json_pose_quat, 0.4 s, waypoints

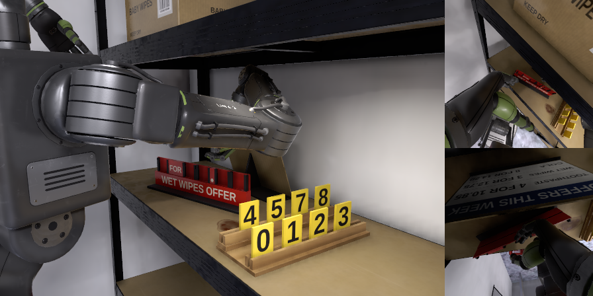R 510 -15 142, -36 82 -44, 7 -45 -89, 32, tips 15 24 124, 24 70 125, 6 70 125, -10 40 66, -21 39 60. L 270 156 384, 15 -77 -63, -75 -50 43, 96, tips 15 12 123, 21 -106 124, 4 -106 125, -13 -107 122, -28 -104 102. Base. Camera -258 -628 318, 79 58 -18, 59 -81 -1
{"right": {"position": [0.510, -0.015, 0.142], "rotation": [0.509, -0.840, -0.126, 0.140], "gripper": 0.032, "thumb": [0.015, 0.024, 0.124], "index": [0.024, 0.070, 0.125], "middle": [0.006, 0.070, 0.125], "ring": [-0.010, 0.040, 0.066], "little": [-0.021, 0.039, 0.060]}, "left": {"position": [0.270, 0.156, 0.384], "rotation": [0.359, 0.833, -0.346, 0.241], "gripper": 0.096, "thumb": [0.015, 0.012, 0.123], "index": [0.021, -0.106, 0.124], "middle": [0.004, -0.106, 0.125], "ring": [-0.013, -0.107, 0.122], "little": [-0.028, -0.104, 0.102]}, "base": [0.000, 0.000, 0.000]}

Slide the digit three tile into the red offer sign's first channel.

{"right": {"position": [0.504, -0.027, 0.139], "rotation": [0.395, -0.880, -0.262, 0.031], "gripper": 0.031, "thumb": [0.015, 0.024, 0.125], "index": [0.023, 0.070, 0.125]}}
